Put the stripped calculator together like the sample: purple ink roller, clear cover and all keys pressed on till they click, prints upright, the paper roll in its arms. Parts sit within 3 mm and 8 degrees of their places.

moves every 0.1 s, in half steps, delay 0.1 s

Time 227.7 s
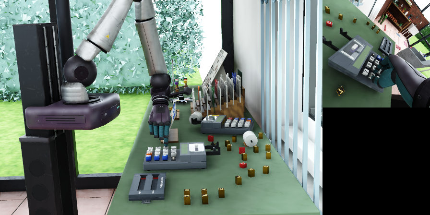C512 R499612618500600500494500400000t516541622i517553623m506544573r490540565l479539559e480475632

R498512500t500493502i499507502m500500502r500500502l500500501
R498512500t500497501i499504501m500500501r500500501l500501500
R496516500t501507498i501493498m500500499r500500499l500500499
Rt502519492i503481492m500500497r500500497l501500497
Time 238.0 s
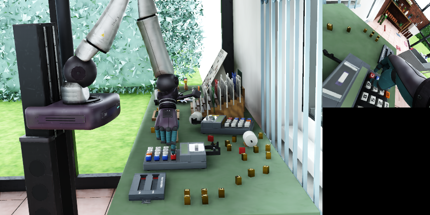C512 R505611594500600500493500400011t515528625i515564625m507543567r490541559l479539554e480474622

Rl500500502
Rm499500502r500500504l500500502
R498502498t500505500i501495500m499500504r500500503l501500504
R498504498
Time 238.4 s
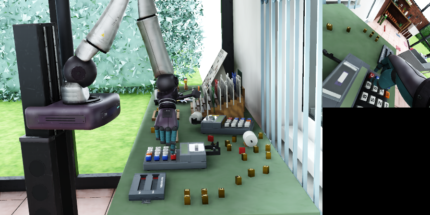C512 R504611594500600500493500400008t515530625i515564625m506543572r490540565l478539558e480474622

R498508498t500505500i501495500
R498508498t500510497i501491497m501500500l500501500
R498508498t500501500i500499500m500500501l500500501
R498508500t501513496i502488496m500500499r500500499l500500499
